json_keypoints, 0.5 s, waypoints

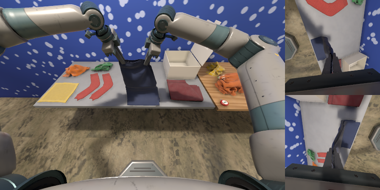R 690 -21 349, 35 25 -90, -93 0 -36, 6. L 684 122 362, 35 -26 -90, 93 0 36, 5. Base. Head 0 49. Camera 135 1 669, 66 0 -75, 0 -100 0
{"right": {"points": [648.1, -52.0, 457.7, 702.2, -21.5, 354.2, 678.0, -21.5, 344.8]}, "left": {"points": [641.9, 153.2, 469.8, 695.4, 122.2, 366.2, 672.2, 122.2, 357.2]}, "base": [0.0, 0.0, 0.000], "head": [0.001, 0.849]}

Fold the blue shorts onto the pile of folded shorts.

{"right": {"points": [635.8, -51.7, 545.1, 682.2, -21.2, 438.0, 658.8, -21.3, 430.6]}, "left": {"points": [631.9, 154.2, 557.5, 676.3, 122.8, 450.1, 657.3, 122.8, 444.1]}, "base": [0.0, -0.1, 0.000]}
